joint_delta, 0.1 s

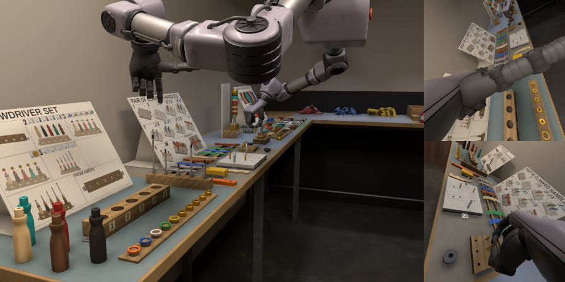R joints -16 60 70 -72 58 90, 361 -509 952, 0 -1 -100, 64 77 0, 0, tips 15 37 108, 21 53 109, 5 44 66, -12 41 58, -27 39 53. L joints 7 56 108 -102 87 138, 390 329 1122, -9 14 -99, -49 85 17, 76, tips 122 -1 32, 30 -143 97, 5 -40 64, -11 -38 59, -27 -36 55. Torso joints 763. Base. Camera -73 1118 1196, 36 -92 -18, -93 -37 0

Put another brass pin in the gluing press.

R450511609480465551500t501505497i500494497m500500498r500500500l500500499 L500499501499501500499t500500500i500500500m500500501r500501500l500501501
